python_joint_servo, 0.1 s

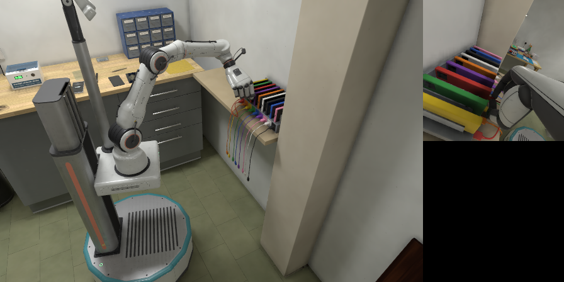R joints -33 28 75 -74 98 92, 690 211 981, 27 -1 -96, 25 -97 8, 0, tips 26 54 154, 26 78 156, 9 64 89, -14 61 80, -31 60 72. Torso joints 392. Base. Camera 271 -1059 1728, 13 78 -61, 98 -18 -1
arm.servo_j([-0.584, 0.493, 1.314, -1.297, 1.712, 1.614])
arm.gripper.move(0.000)
arm.move_thumb(0.026, 0.054, 0.154)
arm.move_index(0.026, 0.078, 0.156)
arm.move_middle(0.009, 0.064, 0.089)
arm.move_ring(-0.014, 0.061, 0.080)
arm.move_little(-0.031, 0.060, 0.072)
torso.move(0.392)
base.move(0.000, 0.000, 0.000)

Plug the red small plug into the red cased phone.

arm.servo_j([-0.583, 0.489, 1.316, -1.297, 1.718, 1.607])
arm.move_thumb(0.026, 0.053, 0.154)
arm.move_index(0.026, 0.079, 0.156)
arm.move_ring(-0.015, 0.061, 0.079)
arm.move_little(-0.031, 0.060, 0.073)
